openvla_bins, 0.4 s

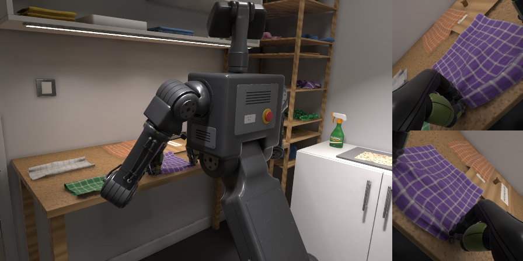R -16 149 1329, -4 97 23, -77 -17 61, 0, tips 13 40 125, 21 48 125, 5 48 126, -13 47 122, -27 49 109. L -170 174 1205, -3 97 23, 51 21 -84, 0, tips 19 -43 121, 19 -55 125, 5 -43 123, -13 -47 122, -28 -49 109. Base. Camera 453, 3 -98 -22

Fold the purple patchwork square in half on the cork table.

128 120 126 128 128 128 0 128 128 128 128 128 128 128 128 128 128 128 128 128 128 128 128 122 126 127 128 128 0 128 128 128 128 128 128 128 128 128 128 128 128 128 128 128 128 128 128
